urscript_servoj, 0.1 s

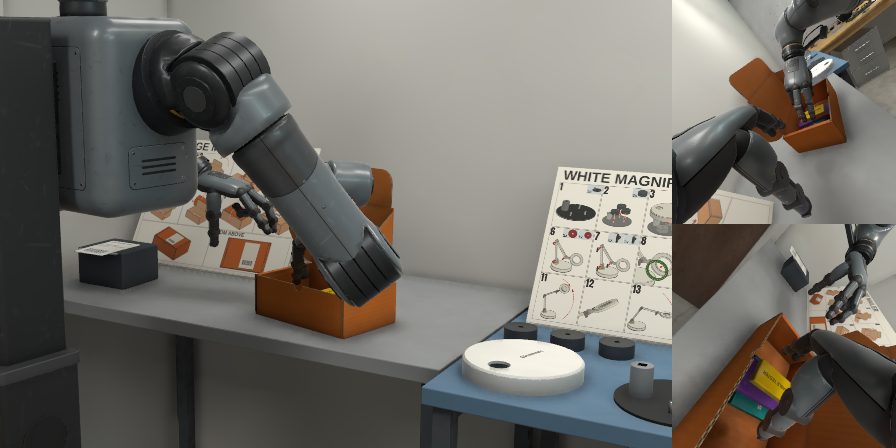R joints 22 30 -40 110 44 -64 -36, 529 -19 73, 29 -4 -96, 13 99 0, 96, tips 17 -13 122, 29 104 124, 6 107 124, -13 40 67. L joints 11 34 -4 108 78 -76 -48, 541 189 129, 12 -27 -96, -34 89 -29, 96, tips 17 13 122, 29 -106 123, 6 -107 125, -13 -40 67. Torso joints 748. Base. Camera -766 -1060 494, 77 60 -19, 62 -79 1
servoj([0.3899, 0.5160, -0.7050, 1.9160, 0.7738, -1.1172, -0.6356]) # right
rq_move(0) # right
set_thumb([0.017, -0.013, 0.122]) # right
set_index([0.029, 0.104, 0.124]) # right
set_middle([0.006, 0.107, 0.124]) # right
set_ring([-0.013, 0.040, 0.067]) # right
servoj([0.1913, 0.5969, -0.0737, 1.8862, 1.3616, -1.3203, -0.8439]) # left
rq_move(0) # left
set_thumb([0.017, 0.013, 0.122]) # left
set_index([0.029, -0.106, 0.123]) # left
set_middle([0.006, -0.107, 0.125]) # left
set_ring([-0.013, -0.040, 0.067]) # left
set_torso([0.748])
set_base([0.000, 0.000, 0.0000])

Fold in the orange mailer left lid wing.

servoj([0.3592, 0.4986, -0.7364, 1.8386, 0.7544, -1.0287, -0.6816]) # right
set_thumb([0.017, -0.013, 0.121]) # right
set_index([0.029, 0.107, 0.123]) # right
servoj([0.2796, 0.5539, -0.0506, 1.6915, 1.3777, -1.2452, -0.9037]) # left
set_index([0.029, -0.107, 0.123]) # left
set_base([0.000, 0.000, -0.0007])
